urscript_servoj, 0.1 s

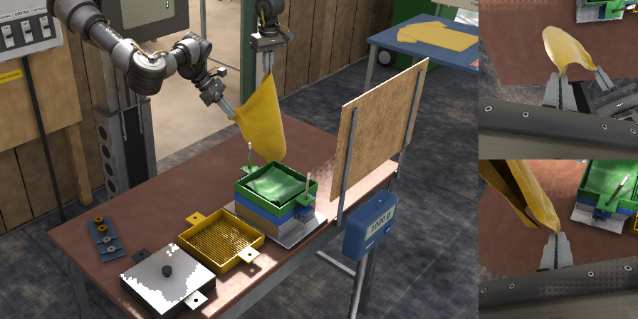R joints 68 0 -95 110 -82 -62 161, 457 69 243, 58 32 -75, 51 -86 3, 2. L joints 113 24 -115 107 -69 15 154, 511 185 386, 0 0 -100, -29 -96 0, 2. Torso joints 928. Base. Camera 1528 -982 1049, -58 60 -55, 71 70 1
servoj([1.1933, 0.0004, -1.6578, 1.9129, -1.4262, -1.0896, 2.8166]) # right
rq_move(251) # right
servoj([1.9663, 0.4182, -2.0037, 1.8646, -1.2127, 0.2663, 2.6962]) # left
rq_move(251) # left
set_torso([0.928])
set_base([0.000, 0.000, 0.0000])

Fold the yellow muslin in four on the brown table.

servoj([1.2739, 0.0563, -1.7018, 2.0199, -1.3626, -0.9535, 2.7549]) # right
rq_move(254) # right
servoj([1.9647, 0.4298, -2.0039, 1.9558, -1.1943, 0.2323, 2.6240]) # left
rq_move(255) # left
set_torso([0.929])
set_base([0.000, 0.000, 0.0001])
